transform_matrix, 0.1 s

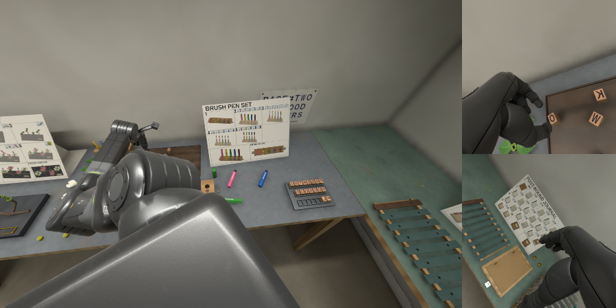R 441 -411 481, 0 0 -100, 100 0 0, 96, tips 15 -12 123, 21 106 124, 4 106 125, -13 107 122, -28 104 102. L -9 767 83, 0 0 -100, -13 -99 0, 15, tips 15 -26 124, 15 -68 126, 6 -44 74, -10 -40 66, -21 -39 60. Base. Head 57 48. Camera 31 66 670, 37 55 -75, 83 -55 0
right matrix: 0.001 1.000 0.003 0.441 1.000 -0.001 0.001 -0.411 0.001 0.003 -1.000 0.481; gripper: 0.096; thumb: 0.015 -0.012 0.123; index: 0.021 0.106 0.124; middle: 0.004 0.106 0.125; ring: -0.013 0.107 0.122; little: -0.028 0.104 0.102
left matrix: 0.991 -0.132 0.001 -0.009 -0.132 -0.991 -0.001 0.767 0.002 0.001 -1.000 0.083; gripper: 0.015; thumb: 0.015 -0.026 0.124; index: 0.015 -0.068 0.126; middle: 0.006 -0.044 0.074; ring: -0.010 -0.040 0.066; little: -0.021 -0.039 0.060
base: 0.000 0.000 0.000
head: 0.987 0.845

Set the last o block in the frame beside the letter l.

right matrix: 0.002 1.000 0.002 0.441 1.000 -0.002 0.001 -0.411 0.001 0.002 -1.000 0.481
left matrix: 0.995 -0.098 0.001 -0.016 -0.098 -0.995 -0.001 0.776 0.001 0.001 -1.000 0.060; thumb: 0.015 -0.025 0.124; little: -0.021 -0.039 0.059
